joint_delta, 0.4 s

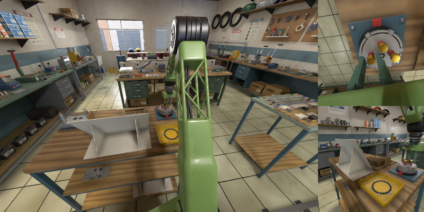R joints 18 31 104 0 45 167, 776 -236 95, 0 0 -100, 10 100 0, 28. Torso joints 540. Base. Head -22 32. Camera 23 161 623, 78 -31 -54, -37 -93 0

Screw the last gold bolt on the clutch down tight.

R500500500500500378500 B500500500
